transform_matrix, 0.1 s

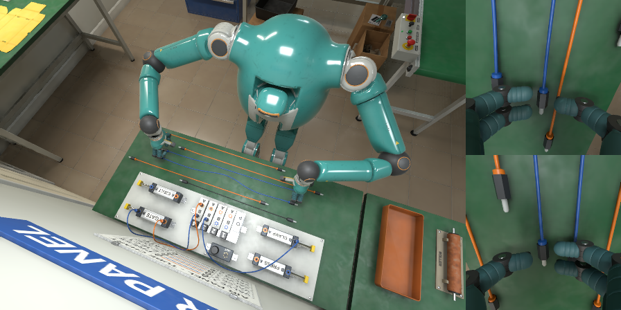R 379 -430 23, 1 -8 -100, 100 2 1, 22, tips 0 -20 129, 12 19 130, -12 19 130. L 353 207 21, 0 7 -100, -99 -10 -1, 22, tips 0 20 130, 12 -19 130, -12 -19 130. Base. Camera 651 75 955, -35 -19 -92, -36 93 -5
right matrix: -0.016 1.000 0.011 0.379 0.996 0.017 -0.084 -0.430 -0.084 0.009 -0.996 0.023; gripper: 0.022; thumb: 0.000 -0.020 0.129; index: 0.012 0.019 0.130; middle: -0.012 0.019 0.130
left matrix: 0.105 -0.995 0.004 0.353 -0.992 -0.104 0.066 0.207 -0.066 -0.011 -0.998 0.021; gripper: 0.022; thumb: 0.000 0.020 0.130; index: 0.012 -0.019 0.130; middle: -0.012 -0.019 0.130
base: 0.000 0.000 0.000

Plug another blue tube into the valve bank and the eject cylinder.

right matrix: -0.034 0.999 0.012 0.377 0.997 0.035 -0.075 -0.429 -0.076 0.010 -0.997 0.019; index: 0.012 0.020 0.130; middle: -0.012 0.020 0.130
left matrix: 0.087 -0.996 -0.004 0.353 -0.993 -0.087 0.075 0.207 -0.075 -0.003 -0.997 0.017; thumb: 0.000 0.021 0.130; index: 0.012 -0.020 0.130
